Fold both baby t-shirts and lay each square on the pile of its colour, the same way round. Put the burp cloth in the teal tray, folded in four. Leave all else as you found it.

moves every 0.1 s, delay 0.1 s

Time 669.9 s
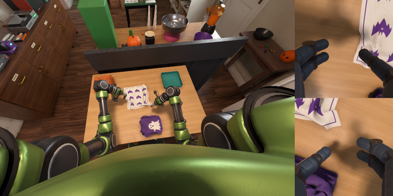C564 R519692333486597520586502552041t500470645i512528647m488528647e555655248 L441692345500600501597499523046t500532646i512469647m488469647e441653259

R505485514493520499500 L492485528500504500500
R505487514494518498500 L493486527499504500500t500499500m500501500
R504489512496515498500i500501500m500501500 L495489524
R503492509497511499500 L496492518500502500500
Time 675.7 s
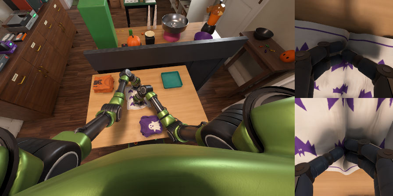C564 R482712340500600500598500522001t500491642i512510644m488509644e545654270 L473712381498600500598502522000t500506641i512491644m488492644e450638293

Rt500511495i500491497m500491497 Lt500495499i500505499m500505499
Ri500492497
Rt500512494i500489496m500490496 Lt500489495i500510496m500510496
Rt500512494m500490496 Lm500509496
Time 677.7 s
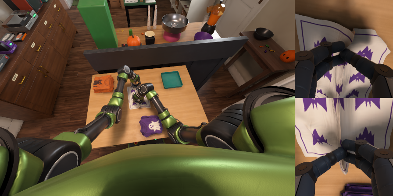C564 R482700339499600505598500522000t500496641i512506644m488505644e546654268 L473700381500600501598500522000t500504641i512493644m488495644e449639291

R505466502509496502500 L498465502505495500500
R507467504511494501500 L498466503507494500500
R512470507513491500500 L497469504508490499500
R516474511513488499500 L496473505509487497500
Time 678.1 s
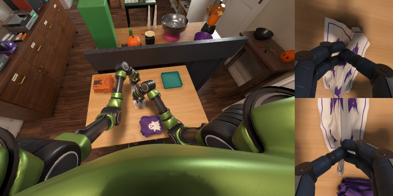C564 R483688341496599515596499527000t500496641i512506644m488505644e547654266 L472688382500600506596499527000t500504641i512493644m488495644e449641288

R521479514513485497500 L495478506509484495500
R523482516513484496500 L495481506510483494500
R524486518513483494500 L495485506510482493500
R524489519513482494500 L496488505510481492500
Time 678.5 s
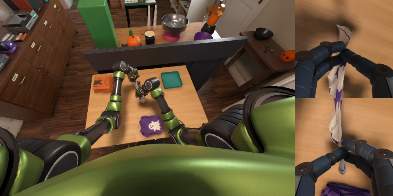C564 R489680346495595530591492541000t500496641i512505644m488505644e549655265 L471680385502599517590491542000t500503641i512493644m488495644e448644283

R524492520513482493500 L497492503510481491500
R524496521514483492500 L497495502510481491500
R523499523514484491500 L498498501509481491500
R523500524514484490500 L498500500509481490500
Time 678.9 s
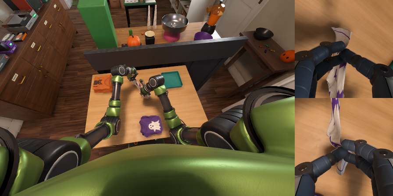C564 R497677353494590544579478557000t500496641i512505643m488505644e549655266 L470677386507595529577476559000t500503641i512493644m488496644e447648276

R522501526513484489500 L499501500509481490500
R521502526513485488500 L499502499508482489500
R518503526512486488500 L499502499507484490500
R517503524511488488500 L499503499507486490500
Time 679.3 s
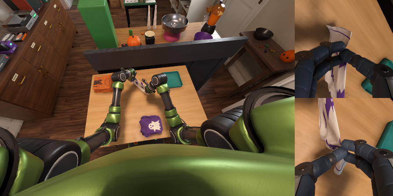C564 R506677364495581558562457566000t500496641i512505643m488505644e549654268 L470677387511590541556460572000t500503641i512493644m488496644e447651266

R513502520508490490500 L499503499506488492500
R510502515506493493500 L500502499504491494500
R506501509504496496500 L500501499502495496500
R504501504502498498500
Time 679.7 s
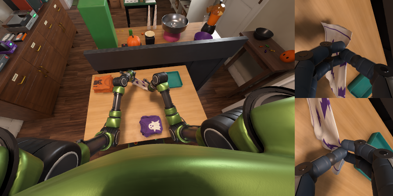C564 R509678371496577564550446567000t500496641i512504643m488505644e549654270 L469678387513587548543451576000t500503641i512493644m488496644e447652262

hold
hold
hold
hold
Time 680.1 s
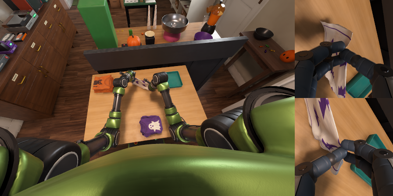C564 R510678372496575565548444567000t500496641i512504643m488505644e549654270 L470678387514586549540450577000t500503641i512493644m488496644e447653261

hold
hold
hold
hold
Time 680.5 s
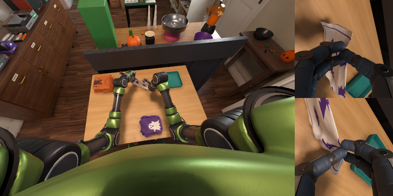C564 R510678372496575565548444567000t500496641i512504643m488505644e549654270 L470678387514586549540450576000t500503641i512493644m488496644e447653261

hold
hold
R501505498 L499504498500499500500
R500511497500499499500 L499510497500499499500
R499518494500499498500 L498517494500499498500
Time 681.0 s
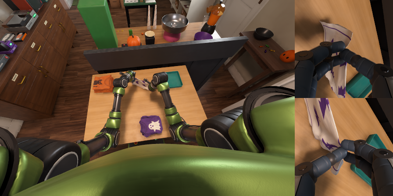C564 R510680372496576565548444568000t500496641i512504643m488505644e549654270 L470680387514586549539449577000t500503641i512493644m488496644e447653260

R497521490500498498500 L496521491500499498500
R495520485500498497500 L493520485500498499500
R493517480499498497500 L492517480500498499500
R492515476498499497500 L491514476499498499500
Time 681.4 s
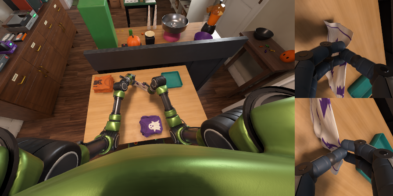C564 R509686368497576565545443568000t500496641i512504643m488505644e550655267 L468686383515586550537449577000t500503641i512493644m488496644e446653257

R492514476497499497500 L491514476499498499500
R492514476497499497500 L490514476498498498500
R492515477496498496500 L490515477498497498500
R492516477496498496500 L491515477498497498500
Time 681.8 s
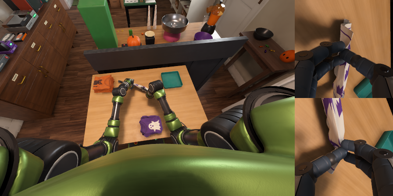C564 R505691360499578562542443571000t500496641i512504643m488505644e551655262 L465691375516586549533449579000t500503641i512493644m488496644e445655247

R492517477496498496500 L491517477498497499500
R493518478496498497500 L492517478
R493518478495498497500 L492518479498498500500
R494519479495499497500 L492519480
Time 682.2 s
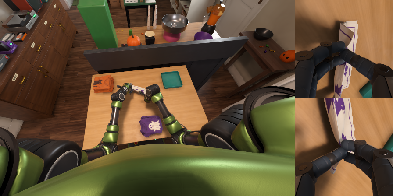C564 R503696353501581559538445574000t500496641i512504643m488505644e552655260 L463696368515587548531450581000t500503641i512493644m488496644e445655242

R493520479495499497500t500518489 L492519480498499501500
R493520480496499498500m500484492 L492520480498499501500
R493520479496499498500 L492519480498499501500
R494518480496499499500 L492518480497499500500
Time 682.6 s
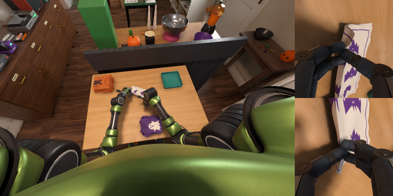C564 R500704345503584554535448578000t500496641i512504643m488505644e553655258 L460704360514588546529452583000t500503641i512493644m488496644e445655234

R494517481496499499500i500485492 L493516482
R496514485 L494513485498500501500
R497511488 L496510489498500501500
R499507493499500500500 L497506493
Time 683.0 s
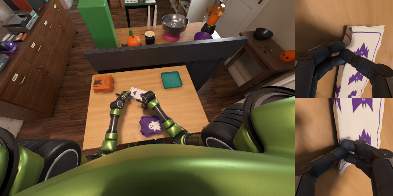C564 R498708341504585552534450580000t500496640i512504644m488505644e554655257 L458709356514589544529454584000t500503641i512493644m488496644e445655231

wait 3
R501500498 Lt500482489
Rt500512494i500490495m500489495 Lt500488494i500512495m500510496
Rt500500501i500501500m500499500 Lt500501501i500502500m500499500
Rt500490505i500508503m500507503 Lt500510504i500494502m500492502
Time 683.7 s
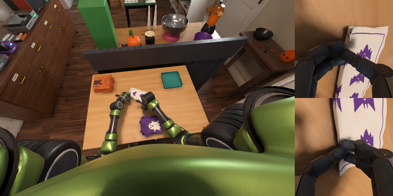C564 R498709339504586551534451580000t500496641i512505644m488506644e554655256 L457710354513589543529455585000t500503641i512493644m488496644e445655230

Rt500489505i500509503m500508503 Lt500512504i500493502m500491502
Rt500489504i500508502m500509502 Lt500511504i500492502m500492502
Rt500493501i500506501 Lt500507502i500494501m500494501
R500500499t500497500
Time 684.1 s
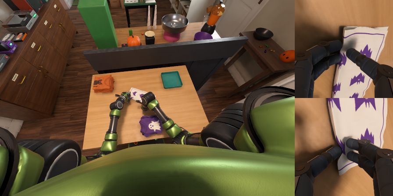C564 R498710339504586551534451580010t500486646i512513647m488513647e554655256 L457710354513589543529455585009t500514645i512487646m488488646e445655230

R500500498499500500500t500497500i500503500m500503500 L500499498t500503500i500496500m500496500
R499500497t500497500i500503500m500503500 L500499497499500500500t500503500
R499499497498500500500t500497500i500503500m500504500 L499499496498501500500t500503500i500497500m500497500
R499499495498500501500t500496500i500503500 L499499495498501501500t500503500i500497500m500497500
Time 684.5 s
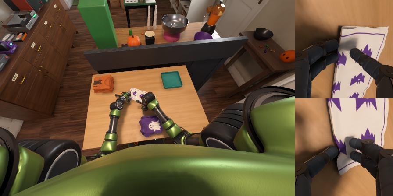C564 R498710339504586550534452581018t500482646i512517647m488517647e554655256 L457710354513589543529455585018t500518646i512483647m488483646e445655230

R498498494497500501500t500495500i500503500m500503500 L498498494497501501500t500503500i500497500m500496500
R498498492497500501500t500495500i500503500m500503500 L498498493497500501500t500503500i500497500
R497497491496501501500t500494500i500503500m500503500 L497496492496500501500t500503500i500497500m500497500
R497495491496501501500 L497495491496501501500m500498500
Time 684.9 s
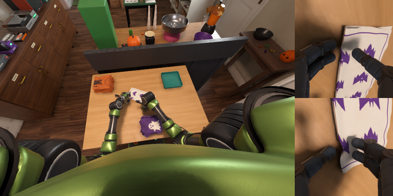C564 R497709337503588548535454582026t500478645i512521647m488521647e554655256 L457709352513591539530459586025t500522646i512480647m488479646e445655230

R497492492496501502500t500496500i500502500m500502500 L497492491496502502500t500502500i500498500m500498500
R498489494496503503500t500499500 L497489492497504502500
R500486496496507505500i500502500m500502500 L497487493498507504500t500502500i500498500m500498500
R502482497496512507500t500501500 L496483494498511505500m500498500
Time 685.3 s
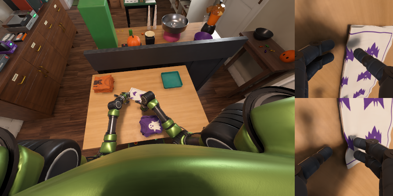C564 R496707334502590543538460583033t500473645i512523647m488523647e554655257 L455707349512593535533463587030t500524646i512477647m488477646e445655229

R504479498496515509500i500502500m500502500 L496481493499514506500t500502500i500498500m500498500
R505480500495517509500 L495481494499516506500
R506483501495518509500t500499500i500502500 L495485494500516506500i500498500m500499500
R506486503495519509500m500501500 L496488495500515506500m500499500
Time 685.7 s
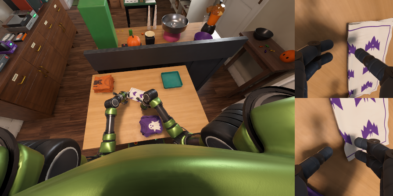C564 R497700334500593537556469577034t500474645i512525647m488525647e554655256 L454701347511594531550468580034t500526646i512475647m488475647e446655230

R507488504494519508500 L496490495500515505500t500501500m500499500
R508489506494519508500 L496490494499514505500
R509490507494519508500t500499500i500501500m500501500 L496491494499514505500i500499500m500499500
R510490509494519507500 L496491494500514505500
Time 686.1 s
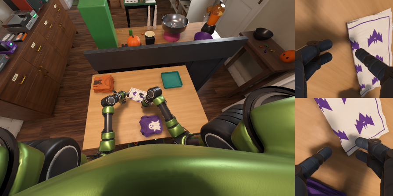C564 R499696335499595531573479565036t500473645i512526647m488526647e555655255 L452698346510595530564471571036t500527646i512474647m488474647e446655231

R511490511494519507500m500501500 L496492495500514505500t500501500m500499500
R513490513494519506500 L496493495500514505500
R514492515494519506500 L497493495500513505500
R514492516494520505500 L497494495500513505500
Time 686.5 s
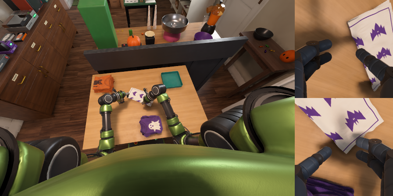C564 R504693340497597524589492545038t500472645i512527647m488527647e554655257 L451695344509596528578476558038t500528646i512473647m488473647e446655234

R515493518493520505500t500499500i500501500m500501500 L497494496500512504500i500499500m500499500
R516493519493520504500 L497495496500512504500
R518494521493520504500 L497495496500511504500
R519496523493519503500 L497496497500511504500
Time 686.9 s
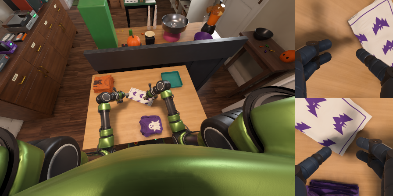C564 R508691345496598517597500526039t500471645i512527647m488527647e553655260 L450693343508596527586480547038t500528646i512473647m488473647e446655235

R519496525493519503500 L498496497500510503500
R519497525493519502500 L498498497500509503500
R518497524494518501500 L499498497500508503500
R516498519495514500500 L499499498500506502500
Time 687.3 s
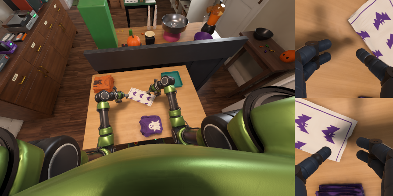C564 R514690354495599509600505503039t500471646i512528647m488527647e552655267 L449692342507596526592483536039t500528646i512472647m488472647e445655237

R512499514497510500500 L499499499500505501500
R507499508498506500500
hold
hold
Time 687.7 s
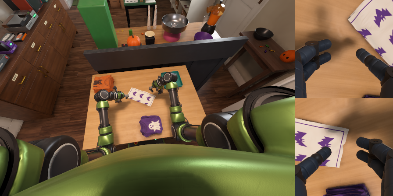C564 R519689360496600504599505488039t500471646i512528647m488527647e552654272 L448692341507596525594485530039t500528646i512472647m488472647e445655239

hold
R494500503499501500500 L507499500500504502500t500501500
R488501508498503500500t500499500i500501500m500501500 L516500501500508503500i500499500m500499500
R480502514495505499500 L526501503501514505500
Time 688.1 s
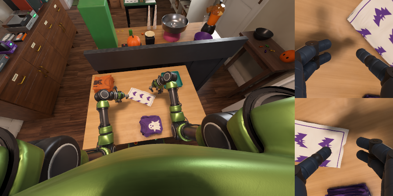C564 R517690361496600503599504486040t500471646i512528647m488528647e551654274 L450692342507597525596487526039t500529646i512472647m488472647e445655240

R474504518494507499500 L532503503501517505500
R470506518493507499500 L536505504501520505500
R469509517493508499500 L537507504500521505500t500501500
R469511514494507499500 L536509504500521506500
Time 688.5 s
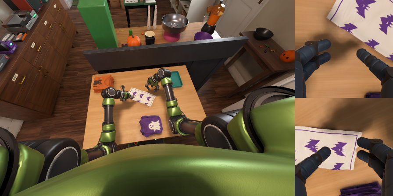C564 R508692367497600495597501477041t500470646i512528647m488528647e547651283 L462694343506597524600493504040t500529646i512472647m488472647e445655244

R469512512494507499500 L534510503500521505500
R469514509494507499500 L533512504501521505500
R469517506495507499500 L531514505501521504500
R471521504496506498500 L528518508501520503500
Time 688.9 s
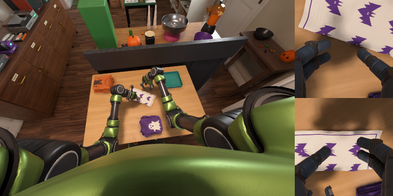C564 R498696370498599488595498470041t500470646i512528647m488528647e543649289 L472697345505597524598499482041t500530646i512472647m488472647e446655249

R474525502496505498500 L524521509501518503500
R481528500 L517525508501512502500
R488529498 L510527506501507501500
R495524496 L504522504
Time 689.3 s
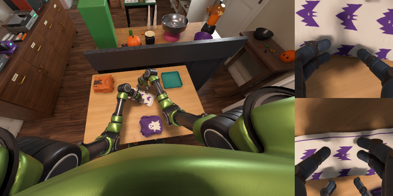C564 R490705371500599483594494465041t500470646i512528647m488528647e539646293 L480705348506597523593503463041t500530646i512472647m488472647e447654255

R499517496 L502516502
R500510497 L501509500
R500506498 L500506500
R500503499
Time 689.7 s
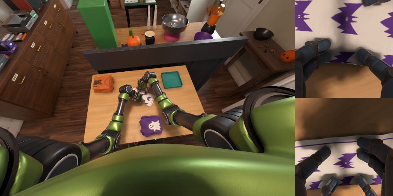C564 R489711370500599484594495465040t500471645i512528647m488528647e538646294 L481711349507597523592503462041t500530646i512472647m488472647e448653257

L500501500
Lt500500499m500499500
Ri500498499m500498499 Lt500498499i500501499m500500501
Rt500500501m500499500 Lm500501500
Rt500502501i500497500m500497500 Lt500497500i500503500m500503500
Rt500506499i500495499m500495499 Lt500493498i500506499m500505499
Rt500513496i500489498m500489497 Lt500486496i500511498m500511498
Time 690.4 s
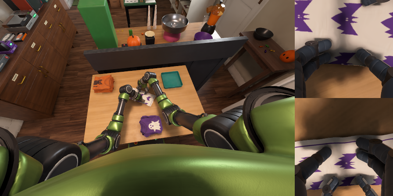C564 R488711371499599484594495465038t500472645i512527646m488527647e538646294 L481711349506597524592503462038t500528645i512473646m488472646e448653258

Rt500516495i500487497m500487497 Lt500482494i500515496m500515496
Rt500509497i500492498m500492498 Lt500489497i500510498m500511498
Rt500502501i500497500m500497500 Lt500497501i500504500m500504500
Rt500498502m500500501 Lt500504503i500498502m500498502
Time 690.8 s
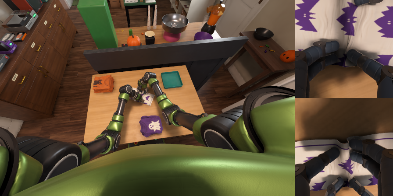C564 R489712370499599484594495465012t500486641i512515644m488515644e538646293 L481712349507597523592503462009t500512640i512486644m488485643e448653257

Rt500496502i500502501m500502501 Lt500506503i500496502m500496502
Rt500494503i500506502m500505502 Lt500509503i500493502m500494502
Rt500492503i500508502m500507502 Lt500509502i500492501m500493501
Rt500492502i500507502m500507501 L500500499m500493502
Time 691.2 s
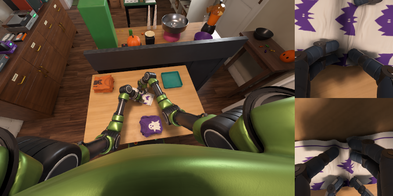C564 R489712370500599484594495465016t500483643i512516645m488517645e538646294 L481712349507597523592503462017t500517644i512483646m488483645e448653257

Rt500492501i500506501 Lt500504501m500494502
Rt500492501i500503500m500502500 Lm500495501
Ri500502500 Lm500494501
Rt500496501 Lm500497501
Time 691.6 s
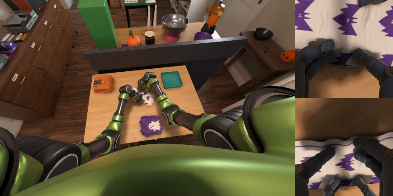C564 R489712370499599484594495465029t500477645i512523646m488523646e538646294 L481711349507597524592503462029t500524646i512477646m488479646e448653258

Rt500505499i500495499m500496499 Lt500495499i500502500m500502500
Rt500512496i500490497m500490497 Lt500491497i500506499m500506499
Rt500519493i500485495m500485495 Lt500488496i500509498m500509498
Rt500515495i500488497 Lt500502501i500500501m500499501
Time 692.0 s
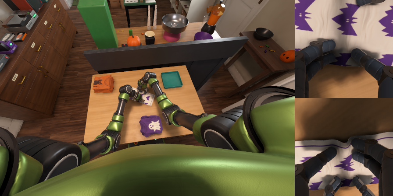C564 R489712370500599484594495465017t500483643i512518645m488517645e538646294 L481711349507597524592503462021t500518644i512480646m488480646e448653257

Rt500506499i500494499m500495499 Li500497501
Rt500499502i500499501m500500501 Lt500505502i500498501m500497502
Rt500496504i500501502m500502503 Lm500497502
Rt500496503i500502502m500502502 Lt500497499i500502499m500500501
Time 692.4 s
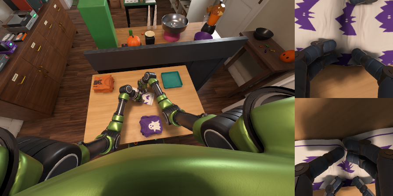C564 R489712370500599484594495465003t500491641i512511644m488511644e538646294 L481711349507597524592503462022t500521645i512480646m488482646e448653257

R500500499t500495503i500504502m500503502 Lt500490497i500507498m500505499
Rt500493503i500505502m500505502 Lt500485494i500512496m500510496
Rt500493502i500506502m500506502 Lt500486494m500511496
Rt500496502i500504502m500502501 Lt500488495i500511497m500511496
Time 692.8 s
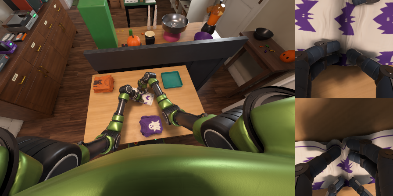C564 R489712370500599484594495465010t500486644i512513645m488514646e538646293 L481712349507597523592503462004t500510641i512488644m488488644e448653257

Rt500496502 Lt500497500i500503500m500503500
Rt500501500i500500501m500498499 Lt500504504i500498502m500498502
Rt500508497i500493498m500492498 Lm500498502
R500502499t500515494i500488496m500488496 Lt500504503
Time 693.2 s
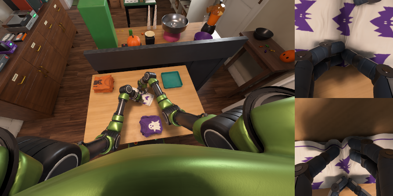C564 R489712370500599484594495465010t500486644i512514646m488514646e538646294 L481712349507597523592503462000t500507642i512492644m488491644e448653257

Rt500514494i500489496m500489496 Lt500503502i500498502
Rt500513494i500489496m500489496 L500500499t500501501i500499501
Rt500510495i500491497m500491497 Lm500500501
Rt500515492i500487495m500487495 Lt500497499i500503499m500502500
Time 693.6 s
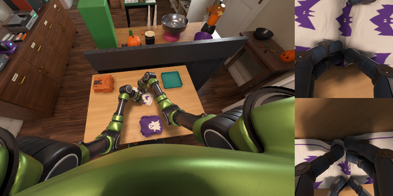C564 R489712370500599484594495465000t500492642i512508644m488508644e538646294 L481712349507597524592503462002t500509644i512490645m488491645e448653257

Rt500516492 Lt500496499i500504499m500503500
Rt500520488i500484492m500484492 Lt500492496i500507497m500506498
R501501499t500521488i500483492m500484492 Lt500489494i500510496m500509496
Rm500483492 L500501499t500487493i500511495m500512495
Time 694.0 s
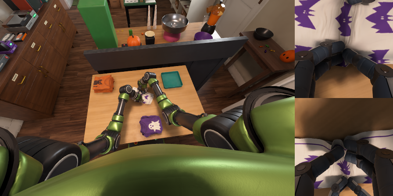C564 R489712370500599484594495465000t500493642i512508644m488507644e538646294 L481712349507597524592503462000t500505642i512495644m488493644e448653257

Lt500488494
Rt500521487i500483492 Lt500486492i500510495m500513494
Lt500484491i500512494m500516493
Lt500482489i500514493m500518491
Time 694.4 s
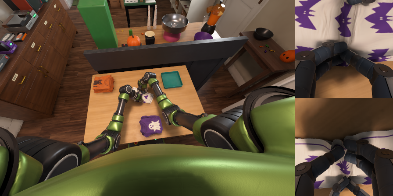C564 R489712370500599484594495465000t500493642i512508644m488507644e538646294 L481712349507597524592503462000t500502641i512497643m488494644e448653257

Lt500482489i500514493
Li500514493m500518491
hold
L500501499
Li500514493
R500498499 L500498499
R501492499 L500493499
R501485500 L500485499i500514492
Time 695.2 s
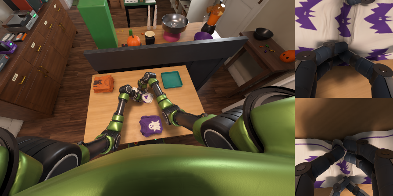C564 R489712370500599484594495465000t500494641i512507644m488506644e538646294 L481711349507597524592503462000t500500640i512498643m488496644e448653257

R501477500t500518490i500486493m500486493 L500477499t500486492i500513494m500514493
R500471500t500513494i500490496m500491496 L500472499t500491496i500509497m500509496
R500469499t500507497i500495498m500495498 L500470498t500497499i500504499m500505498
R500468500500499500500t500506498i500496499m500496499 L501469499500499500500t500497499
